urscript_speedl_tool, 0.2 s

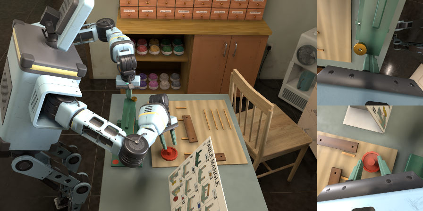R 87 1051 950, 26 86 -43, -85 0 -52, 43. L -113 962 1171, 0 100 1, -100 0 0, 0. Base. Camera 1128, 2 65 76, 100 -4 0

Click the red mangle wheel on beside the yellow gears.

speedl(in_tool([-0.011, -0.002, 0.014, 0.00, 0.00, 0.00]), a=5) # right
rq_move(156) # right
speedl(in_tool([0.000, 0.000, 0.000, 0.00, 0.00, 0.00]), a=5) # left
rq_move(255) # left
set_base([0.000, 0.000, 0.00])
